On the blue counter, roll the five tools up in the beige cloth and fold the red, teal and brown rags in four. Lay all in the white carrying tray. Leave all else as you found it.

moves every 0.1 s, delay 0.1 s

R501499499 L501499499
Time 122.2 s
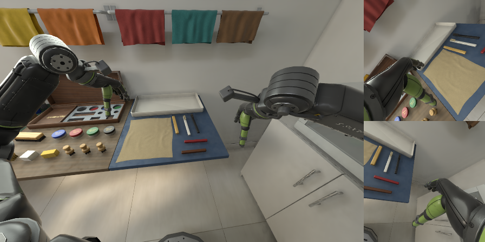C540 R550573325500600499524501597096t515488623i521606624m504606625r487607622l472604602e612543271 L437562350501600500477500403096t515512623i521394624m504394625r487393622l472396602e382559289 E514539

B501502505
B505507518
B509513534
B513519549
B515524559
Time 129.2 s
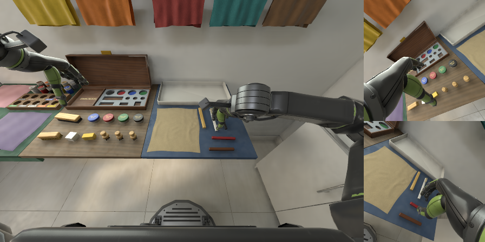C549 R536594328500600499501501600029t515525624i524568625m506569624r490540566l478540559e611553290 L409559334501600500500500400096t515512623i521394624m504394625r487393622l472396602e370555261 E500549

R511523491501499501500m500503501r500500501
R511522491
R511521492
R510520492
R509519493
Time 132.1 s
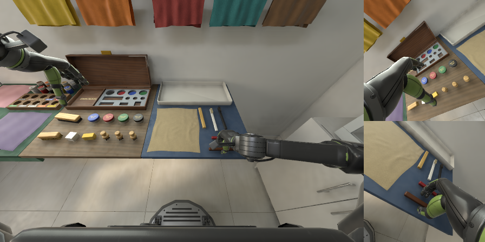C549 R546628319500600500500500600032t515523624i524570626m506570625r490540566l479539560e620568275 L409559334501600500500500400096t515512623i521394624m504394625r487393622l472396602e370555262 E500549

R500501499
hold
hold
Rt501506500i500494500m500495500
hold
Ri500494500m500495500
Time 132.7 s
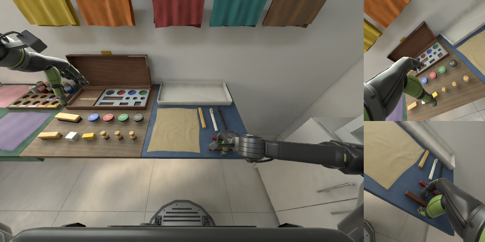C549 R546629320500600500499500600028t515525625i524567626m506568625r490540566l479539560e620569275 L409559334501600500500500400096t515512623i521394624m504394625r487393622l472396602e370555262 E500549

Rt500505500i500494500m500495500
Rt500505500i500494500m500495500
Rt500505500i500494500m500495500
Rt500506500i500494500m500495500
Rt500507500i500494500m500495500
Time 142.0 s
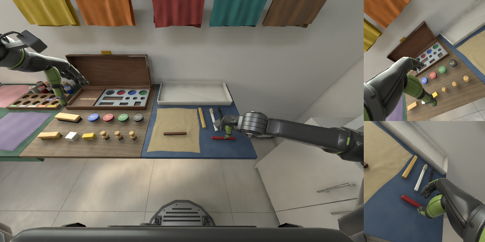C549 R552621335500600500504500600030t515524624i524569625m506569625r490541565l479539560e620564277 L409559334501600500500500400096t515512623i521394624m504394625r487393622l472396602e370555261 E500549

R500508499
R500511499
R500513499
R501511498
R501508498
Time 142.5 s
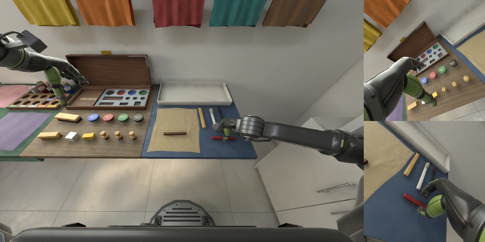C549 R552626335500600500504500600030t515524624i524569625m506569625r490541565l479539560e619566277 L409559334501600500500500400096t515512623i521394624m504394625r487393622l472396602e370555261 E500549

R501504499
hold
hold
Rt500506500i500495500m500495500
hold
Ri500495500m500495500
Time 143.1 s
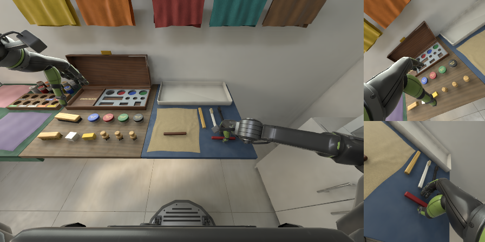C549 R552628335500600500504500600027t515526624i524568625m506568625r490541565l479539560e619567277 L409559334501600500500500400096t515512623i521394624m504394625r487393622l472396602e370555261 E500549

Rt500505500i500495500m500495500
Rt500504500i500495500m500495500
Rt500504500i500494500m500495500
Rt500505500i500494500m500495500
Rt500501500i500498500m500499500
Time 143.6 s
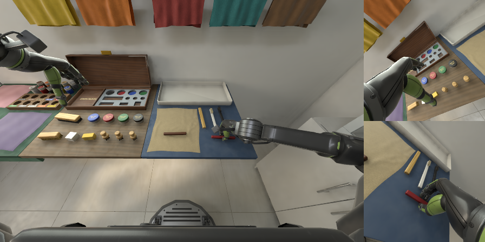C549 R552628335500600500504500600012t515533625i524560626m506560626r490541565l479539560e619567277 L409559334501600500500500400096t515512623i521394624m504394625r487393622l472396602e370555261 E500549

Rt501506498i499498499m500498499l500500499
Rt501511497i499496498m500497498r500500498l500500498
Rt501513495i499494497m500495497r500500497l501500497
Rt501512496
Rt501512496i498493498m500494497r500500497l501501497
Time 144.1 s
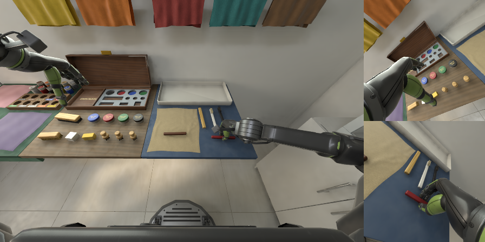C549 R552628335500600500504500600010t515534624i524559626m506559625r490541564l479539558e619567277 L409559334501600500500500400096t515512623i521394624m504394625r487393622l472396602e370555261 E500549

Rr500500497
Rl500500498
Ri499493498r500500497l500500498
R500497499
R500494499r500501497l500501498
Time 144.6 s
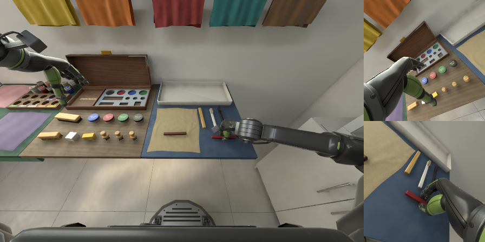C549 R552628335500600500504500600010t515534624i523558626m506559625r490540560l479539554e619567277 L409559334501600500500500400096t515512623i521394624m504394625r487393622l472396602e370555261 E500549

R500492499
R500491499
R500490499r499501499l500501499
R499490499
R494490501
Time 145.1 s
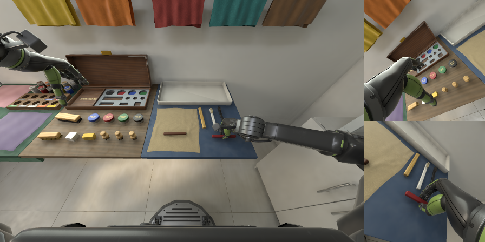C549 R552624335500600500504500600010t515534624i524558626m506559625r490542557l479541552e620565277 L409559334501600500500500400096t515512623i521394624m504394625r487393622l472396602e370555261 E500549

R489490502
R482489503
R475489504
R470489506
R468490507
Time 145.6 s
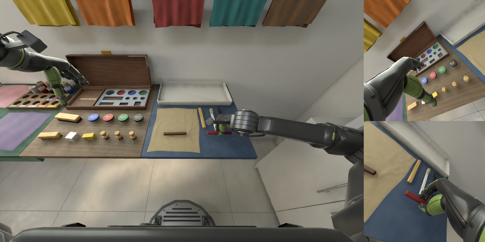C549 R544619337500600500504500600010t515534624i524558626m506559625r490542557l478541552e615565284 L409559334501600500500500400096t515512623i521394624m504394625r487393622l472396602e370555262 E500549

R468492506
R469495505
R470498504
R470500504
R468501504
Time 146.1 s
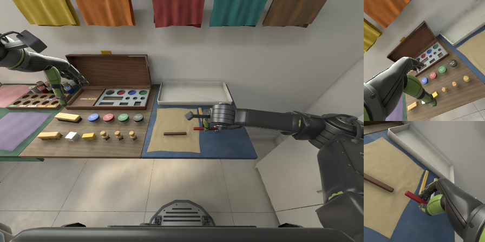C549 R527616340500600500504500600010t515534624i524558626m506559625r490542557l478541552e601566297 L409559334501600500500500400096t515512623i521394624m504394625r487393622l472396602e370555261 E500549

R467502505
R466502505
R466503504
R467503503501501501500
R468504503
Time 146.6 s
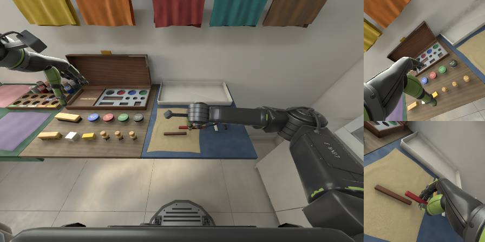C549 R508618343501600500504500600010t515534624i524558626m506559625r490542557l478541552e583569306 L410559334501600500500500400096t515512623i521394624m504394625r487393622l472396602e370555261 E500549

R472504503
R475503503500500500500
R480502502t502512497m499494498r500501499l500501499
R485501501
R492500500
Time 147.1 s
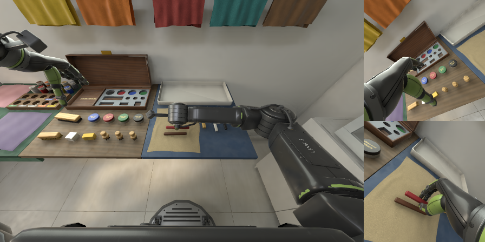C549 R493620345500600500505500600010t515534624i524558626m506559625r490542556l478542551e568570310 L410559334501600500500500400096t515512623i521394624m504394625r487393622l472396602e371555261 E500549

hold
hold
hold
hold
R500502499
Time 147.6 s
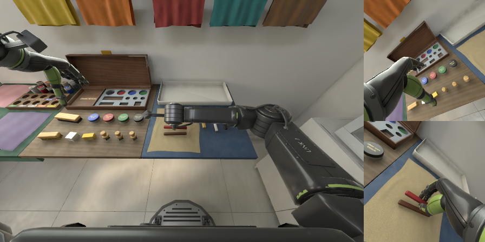C549 R491621346500600500505500600010t515534625i524558626m506558625r490543556l478542551e566570310 L410559334501600500500500400096t515512623i521394624m504394625r487393622l472396602e371555261 E500549

R501505499500498500500
R501506498500497500500
R501507498500497500500
R501506498500497500500
R501504499t502509497i499495498m500496498
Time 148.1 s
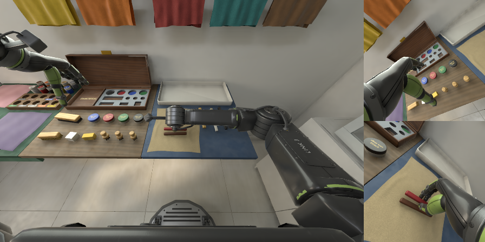C549 R491624345500600500501500600010t515534625i524558626m506558625r490543556l478542551e567571310 L410559334501600500500500400096t515512623i521394624m504394625r487393622l472396602e371555261 E500549

R501502499500499500500t501503499i500498499m500499499
Rt500499500i500501500m500501500
Rt500497500i500503500m500503500
Rt500495500i500505500m500505500
Ri500506500m500505500r500498504l500498503
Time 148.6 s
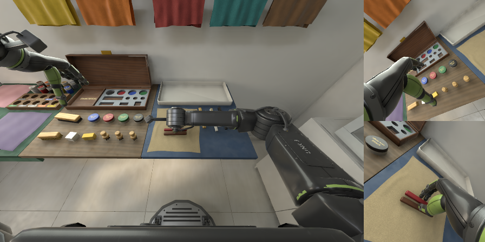C549 R491625345500600500499500600015t515531625i524561626m506561625r490543556l478542551e567572310 L410559334501600500500500400096t515512623i521394624m504394625r487393622l472396602e371555261 E500549

Rt500498500i500503500m500503500r500499504l500499504
Rr500498507l501498505
Rt500501500l501499502
Rr500500504l501498503
Rr500500502l500499504
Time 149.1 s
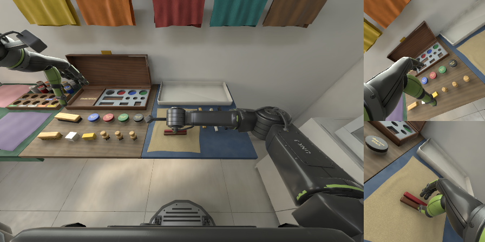C549 R491625345500600500499500600021t515529625i524565626m506564625r490540563l479540556e567572310 L410559334501600500500500400096t515512623i521394624m504394625r487393622l472396602e371555261 E500549

Rr500500502
Rr500500502
R501498499t500497500i500503500m500503500
R501493499500501500500
R501488500500503500500
R501487500500505501500
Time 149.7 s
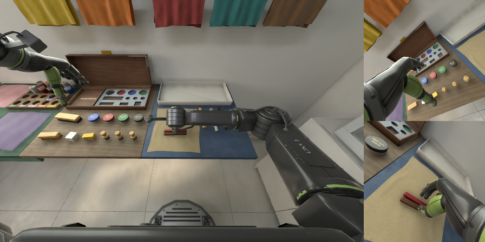C549 R491624345500600500500500600025t515527625i524567626m506567625r490540566l478539560e567572310 L410559334501600500500500400096t515512623i521394624m504394625r487393622l472396602e371555261 E500549

R502487500500506500500t500498500i500501500m500502500
R504489501500508500500
R506492502500509500500t500499500
R508493504500511500500
R510493505500513500500
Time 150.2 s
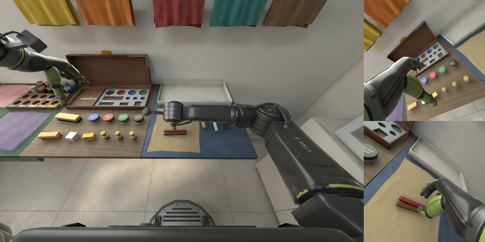C549 R492619346500600500513500599029t515525625i524568626m506569625r490540566l478539560e566569311 L410559334501600500500500400096t515512623i521394624m504394625r487393622l472396602e371555261 E500549

R513494506500514500500e496493502
R514495507500515500500e497487503
R516495509500517500500e497485503
R517495509500517500500e495486503
R517495510500517500500e496490502
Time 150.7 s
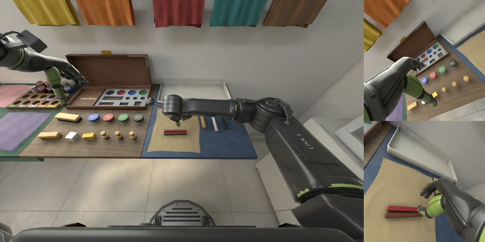C549 R499616350500600500540500592029t515525625i524568626m506569625r490540566l478539560e564564312 L410559334501600500500500400096t515512623i521394624m504394625r487393622l472396602e371555261 E500549

R517496510500518500500e495490502
R517496510500518500500e495488502
R517497509500517500500
R517497509500516500500
R516499508500514500500e496497501
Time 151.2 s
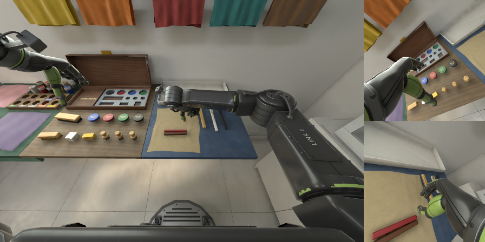C549 R508614356500600500568500574029t515525625i524568626m506569625r490540566l478539560e563559313 L410559334501600500500500400096t515512623i521394624m504394625r487393622l472396602e371555261 E500549

R515499508500514500500e496491501
R514500508500514500500e494495501
R514501508501514500500e494499501
R515503508500514500500e494497501
R515502508500514500500e494495501
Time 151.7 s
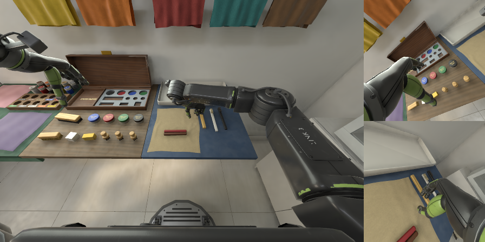C549 R516615361500600500585500553029t515525625i524568626m506569625r490540566l478539560e561557313 L410559334501600500500500400096t515512623i521394624m504394625r487393622l472396602e371555261 E500549

R515502509500514500500e494498500
R515504509500514500500
R515505508500514500500
R514505507500513500500
R513503507501511500500
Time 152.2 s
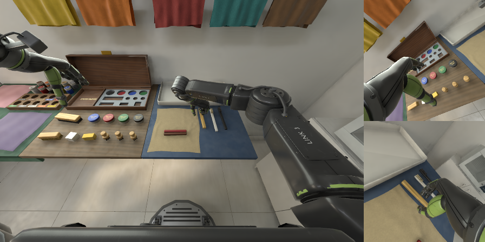C549 R523618366500600500596500528029t515525625i524568626m506569625r490540566l478539560e558557313 L410559334501600500500500400096t515512623i521394624m504394625r487393622l472396602e371555261 E500549

R512503506501510500500
R510503505500509500500
R508502504500508500500
R507501503500506500500
R505501501
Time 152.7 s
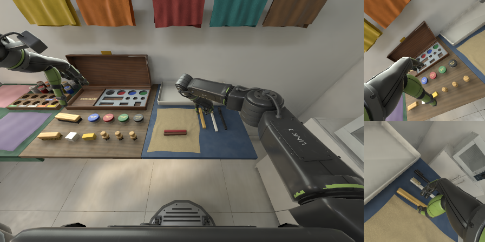C549 R529620370500600500600500510029t515525625i524568626m506569625r490540566l478539560e555559313 L410559333501600500500500400096t515512623i521394624m504394625r487393622l472396602e371555261 E500549

hold
R501499499
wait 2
R501502499
R501506499
R502509499
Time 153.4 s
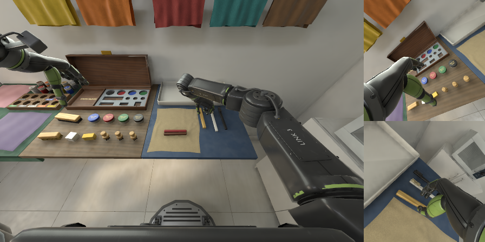C549 R530621371500600500600500507029t515525625i524568626m506569625r490540566l478539560e555560313 L410559333501600500500500400096t515512623i521394624m504394625r487393622l472396602e371555261 E500549

R502511499
R502511499
R502510499
R502507499
R502505499
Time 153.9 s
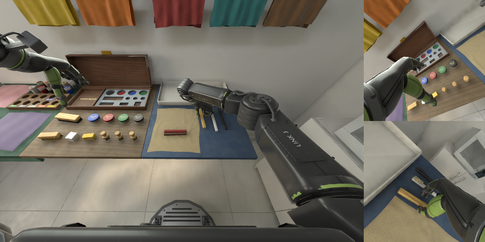C549 R530627371500600500600500507029t515525625i524568626m506569625r490540566l478539560e554563312 L410559333501600500500500400096t515512623i521394624m504394625r487393622l472396602e371555261 E500549

R501502499
hold
hold
Rt500506500i500494500m500495500
hold
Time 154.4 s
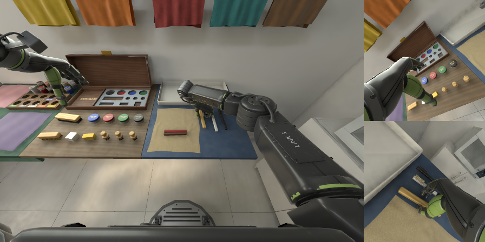C549 R531628371500600500600500507029t515525625i524568626m506569625r490540566l478539560e554564312 L410559333501600500500500400096t515512623i521394624m504394625r487393622l472396602e371555261 E500549

Rt500506500i500494500m500495500
Rt500505500i500494500m500495500
Rt500505500i500494500m500495500
Rt500500499i499499499m500495500
Rt500503499i499496499m500499500
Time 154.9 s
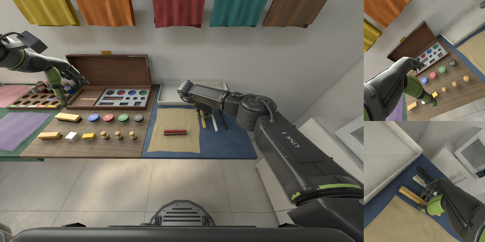C549 R531628371500600500600500507015t515531625i525561627m506561626r490540566l478539560e554564312 L410559333501600500500500400096t515512623i521394624m504394625r487393622l472396602e371555261 E500549

Rt501509498i499494499m500498499r500500499l501500499
Rt501514497i499493498m500497498r500500497l501500497
Rt501516495i499492497m500495497
Rr500500497l501500497
Rt502514496r500500497l501501497
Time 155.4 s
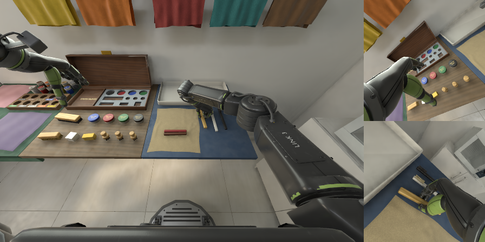C549 R531628371500600500600500507013t514532625i524560626m506561625r490540563l479539557e554564312 L410559333501600500500500400096t515512623i521394624m504394625r487393622l472396602e371555261 E500549

hold
Rr500500497l500500498
Rl500500498
R501498499t503514496r500501497l500500498
R501495499
R501492499
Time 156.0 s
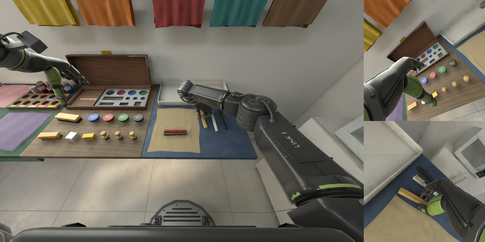C549 R531628371500600500600500507013t514532625i525560626m506561625r490540559l479540553e554564312 L410559333501600500500500400096t515512623i521394624m504394625r487393622l472396602e371555261 E500549

R501490499r499501498l500501499
R501489498
R501490498
R501492499r500502499l500501499
R501494499
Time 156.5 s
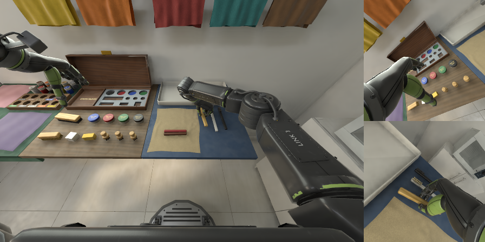C549 R531624371500600500600500507013t514532625i525560626m506561625r490542556l478541551e555561313 L410559333501600500500500400096t515512623i521394624m504394625r487393622l472396602e371555261 E500549

R501497499
hold
hold
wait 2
R498498497500497500500
R495497495500494500500
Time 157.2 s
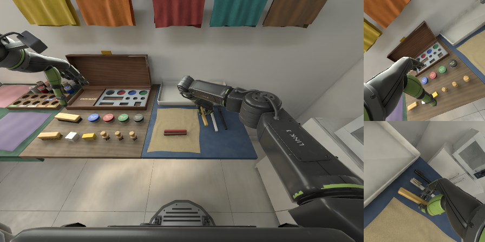C549 R531623371500600500600500507013t514532625i525560626m506561625r490543556l478541551e555560313 L410559333501600500500500400096t515512623i521394624m504394625r487393622l472396602e371555261 E500549

R493496495501492500500
R492495494500491500500
R491495493500490500500
R490495493500489501500
R489494493500488501500
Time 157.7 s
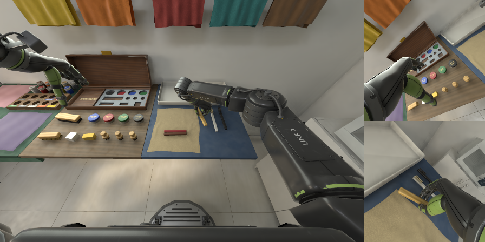C549 R526621368501600500597499522013t514532625i525560626m506561625r490543556l478541551e558559313 L410559333501600500500500400096t515512623i521394624m504394625r487393622l472396602e371555261 E500549

R489494493500487500500t504514496
R488494492500486500500
R487495492500486500500
R487495491500486500500
R488495492500486500500
